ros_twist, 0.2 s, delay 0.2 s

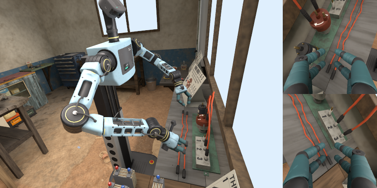R 449 -285 130, 52 34 -78, 82 -46 34, 21, tips 18 -19 131, 19 19 131, -19 19 131, -19 -19 131. L 451 128 142, 38 -41 -83, -89 -40 -22, 22, tips 18 19 131, 19 -19 131, -19 -19 131, -19 19 131. Base. Camera 483 -825 708, -32 84 -44, 95 30 -11

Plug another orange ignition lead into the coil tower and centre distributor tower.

right_twist: {linear: {x: -0.018, y: -0.011, z: -0.064}, angular: {x: -0.57, y: 0.60, z: 0.49}}
right_gripper: {position: 0.021}
right_thumb: {thumb_x: 0.000, thumb_y: 0.000, thumb_z: 0.000}
right_index: {index_x: 0.000, index_y: 0.000, index_z: 0.000}
right_middle: {middle_x: 0.000, middle_y: 0.000, middle_z: 0.000}
right_ring: {ring_x: 0.000, ring_y: 0.000, ring_z: 0.000}
left_twist: {linear: {x: -0.026, y: 0.055, z: -0.078}, angular: {x: 0.61, y: 0.42, z: -0.45}}
left_gripper: {position: 0.022}
left_thumb: {thumb_x: 0.000, thumb_y: 0.000, thumb_z: 0.000}
left_index: {index_x: 0.000, index_y: 0.000, index_z: 0.000}
left_middle: {middle_x: 0.000, middle_y: 0.000, middle_z: 0.000}
left_ring: {ring_x: 0.000, ring_y: 0.000, ring_z: 0.000}
cmd_vel: {linear: {x: 0.000, y: 0.000}, angular: {z: 0.00}}
